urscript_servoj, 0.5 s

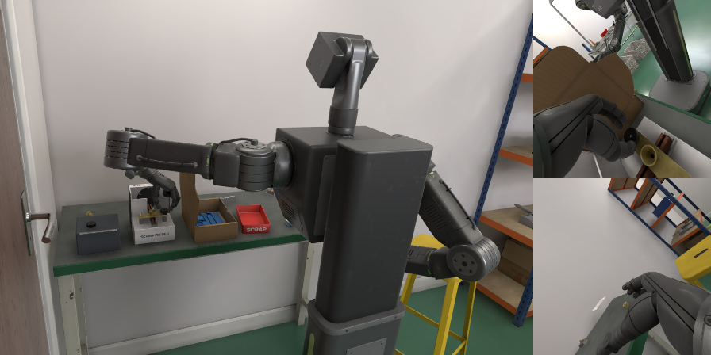R joints -57 15 -7 128 63 42 35, 289 -261 90, 96 28 5, 28 -96 4, 81, tips 13 -10 103, 18 89 104, 3 90 105, -11 90 102, -24 88 86. L joints 92 60 -111 76 134 -79 -106, 480 332 109, 0 -1 -100, 35 94 -1, 27, tips 12 -20 104, 20 -60 106, 5 -59 105, -8 -34 53, -18 -33 48. Torso joints 717. Base. Camera -693 540 653, 85 -41 -34, -40 -91 8
servoj([-0.9885, 0.2579, -0.1136, 2.2393, 1.0990, 0.7397, 0.6103]) # right
rq_move(0) # right
set_thumb([0.013, -0.010, 0.103]) # right
set_index([0.018, 0.089, 0.104]) # right
set_middle([0.003, 0.090, 0.105]) # right
set_ring([-0.011, 0.090, 0.102]) # right
set_little([-0.024, 0.088, 0.086]) # right
servoj([1.6039, 1.0451, -1.9289, 1.3193, 2.3394, -1.3761, -1.8458]) # left
rq_move(169) # left
set_thumb([0.012, -0.020, 0.104]) # left
set_index([0.020, -0.060, 0.106]) # left
set_middle([0.005, -0.059, 0.105]) # left
set_ring([-0.008, -0.034, 0.053]) # left
set_little([-0.018, -0.033, 0.048]) # left
set_torso([0.717])
set_base([0.000, 0.000, 0.0000])

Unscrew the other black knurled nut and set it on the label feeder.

servoj([-0.9897, 0.2605, -0.1143, 2.2417, 1.1013, 0.7412, 0.6086]) # right
servoj([1.7278, 0.9254, -2.1949, 1.2437, 2.4536, -1.4085, -2.0869]) # left
rq_move(166) # left
set_thumb([0.013, -0.019, 0.105]) # left
set_middle([0.006, -0.060, 0.105]) # left
set_ring([-0.009, -0.034, 0.055]) # left
set_little([-0.018, -0.033, 0.050]) # left
set_base([0.000, 0.000, -0.0001])
